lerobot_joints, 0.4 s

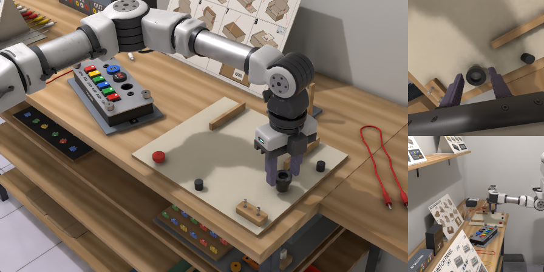R joints 1 93 92 87 87 88 20, 643 -402 48, 0 1 -100, 95 -32 0, 47. Torso joints 633. Base. Camera -36 -823 736, 59 54 -60, 66 -75 -4
{"j1.pos": 1.4, "j2.pos": 93.0, "j3.pos": 92.0, "j4.pos": 87.3, "j5.pos": 87.0, "j6.pos": 88.5, "j7.pos": 20.2, "grip.pos": 43, "t1.pos": 632.8, "forward.pos": 0.0, "left.pos": 0.0, "turn_left.pos": 0.0}

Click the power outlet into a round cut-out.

{"j1.pos": 1.4, "j2.pos": 93.0, "j3.pos": 92.0, "j4.pos": 87.3, "j5.pos": 87.0, "j6.pos": 88.4, "j7.pos": 20.2, "grip.pos": 8, "t1.pos": 632.8, "forward.pos": 0.0, "left.pos": 0.0, "turn_left.pos": 0.0}
